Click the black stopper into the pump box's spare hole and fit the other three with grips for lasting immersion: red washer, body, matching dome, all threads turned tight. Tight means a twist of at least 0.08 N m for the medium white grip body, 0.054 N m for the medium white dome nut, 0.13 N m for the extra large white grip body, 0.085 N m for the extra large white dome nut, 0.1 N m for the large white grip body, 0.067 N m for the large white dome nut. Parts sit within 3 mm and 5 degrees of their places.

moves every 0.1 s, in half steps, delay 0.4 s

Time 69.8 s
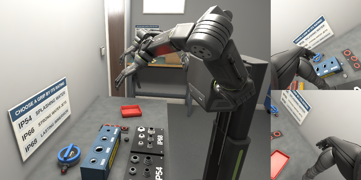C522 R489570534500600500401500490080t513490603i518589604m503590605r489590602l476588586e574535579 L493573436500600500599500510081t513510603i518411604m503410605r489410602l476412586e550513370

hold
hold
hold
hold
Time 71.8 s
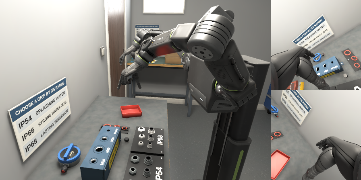C522 R489570534500600500401500490080t513490603i518589604m503590605r489590602l476588586e574536579 L493573436500600499600500508057t513509604i513416605m505463563r491466556l482467550e550513371

L504500499487538508500t500497498i500509499
L504498499488538510500t500493499i500504500e506504487
L504502501488538510500t500490500i500505500
L505520503485538509500t500495500i500506500
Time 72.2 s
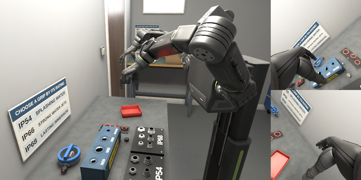C522 R489570534500600500401500490080t513490603i518589604m503590605r489590602l476588586e574536579 L493573436495600493599504489038t513496606i513427606m505464562r491466556l482467550e550514369

L505546505485538509500t501482497i502523495m500500498r500500498l501500498
L507578507485538509500t500498500i499500500m501500500r501500500l501500500
L508604509487538508500m500500501
L508620511487538508500t499506501i499488502m500500501r500500501e454554504
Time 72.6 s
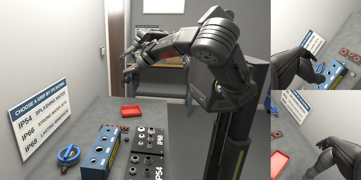C522 R489570534500600500401500490080t513490603i518589604m503590605r489590602l476588586e574536579 L493573436486598486594508466028t513489605i513434605m505464562r491466556l482467550e551515366

L508628513487538508500e449562509
L508630513487538508500i500499500e447570512
L508630513487538508500e449580507
L508632511487538508500e451588511
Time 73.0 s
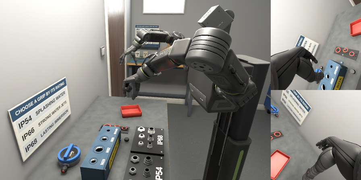C522 R489570534500600500401500490080t513490603i518589604m503590605r489590602l476588586e574536579 L493587437478596482583509445021t513485604i513438605m505464562r492467555l483467550e547520365

L508630511485538509500e455590510
L508624511485538509500e461590511
L508614511487538508500e470594505
L507594507487538508500e483582495
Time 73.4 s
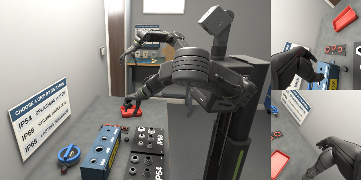C522 R489570534500600500401500490080t513490603i518589604m503590605r489590602l476588586e574536579 L494613440467592480565507424024t513486605i513436605m505464562r492467556l482467550e536536367

L507572503488536510500
L506542499491526508500
hold
hold
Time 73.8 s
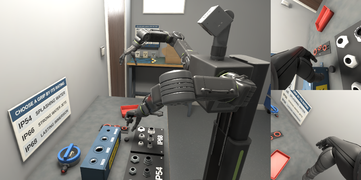C522 R489570534500600500401500490080t513490603i518589604m503590605r489590602l476588586e574536579 L494632442459589480548503413024t513486605i513436605m505464562r492467556l482467550e531548368

hold
hold
hold
hold
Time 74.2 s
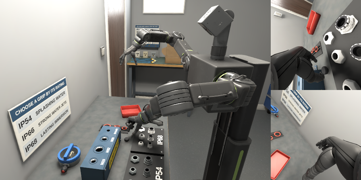C522 R489570534500600500401500490080t513490603i518589604m503590605r489590602l476588586e574536579 L495639442453587482535500406024t513486605i513436605m505464562r492467556l482467550e530556368

L502496498
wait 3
L495512495t500499500
L488526492t501491499i501509499m500500499r500500499e501534494
L484536491t500498500i500502500m500499500r500499500e502544489
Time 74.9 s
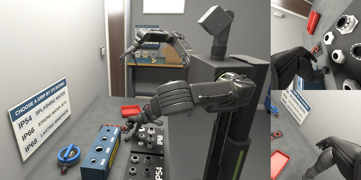C522 R489570534500600500401500490080t513490603i518589604m503590605r489590602l476588586e574536579 L495639442453587482535500406024t513486605i513436605m505464562r492467556l482467550e530556368

L484536489t500488498i501512498m500500499r500500499l500500499e502544491
L486530490t499503500i499497500m500500501r500500501l500501500
L491522494
L495512497l500500501
hold
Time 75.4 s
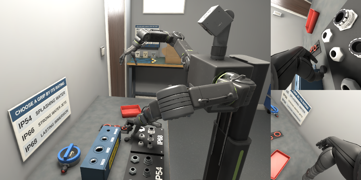C522 R489570534500600500401500490080t513490603i518589604m503590605r489590602l476588586e574536579 L492643441453587482535500407017t513482604i513440605m505463562r492466555l482467550e530562366

hold
hold
Lt500497500i500502500r500500499
Lt500495500i500504500
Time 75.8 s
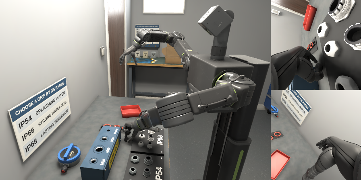C522 R489570534500600500401500490080t513490603i518589604m503590605r489590602l476588586e574536579 L490647440453587482535500406020t512483604i512438605m505463563r492466556l482468550e530564366

hold
Lt500496500i500504500
Lt500497500i500504500
Lt500497500i500504500
Lt500497500i500504500
Lt500499500i500502500
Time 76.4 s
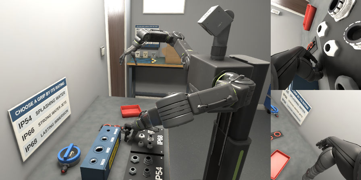C522 R489570534500600500401500490080t513490603i518589604m503590605r489590602l476588586e574536579 L490647440453587482535500406016t512480604i512440605m505463563r492466555l482467550e530565366

Lt501495499i501506499m500500499r500500499l500500499
Lt501490497i502510497m500500497r500500497l500500498
L504496499500498500500t501489497i502511497l501500498
L511480502500492500500t501488497i502512497m500500497l501500498
L520456507500486500500m500500497r500500498l501500498
L520430509500478500500r500500498
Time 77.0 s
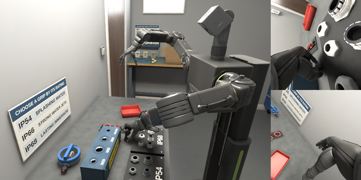C522 R489570534500600500401500490080t513490603i518589604m503590605r489590602l476588586e574536579 L490647440453587482535500406012t512478604i512443605m505464562r492466555l482467550e530565366

L516414509500474500500m500500497r500500498l500500498e498442509
L495412505500472500500e497438517
L473420497500470500500m500500497r500500498l500500498e498442521
L439432487500470500500e499450518
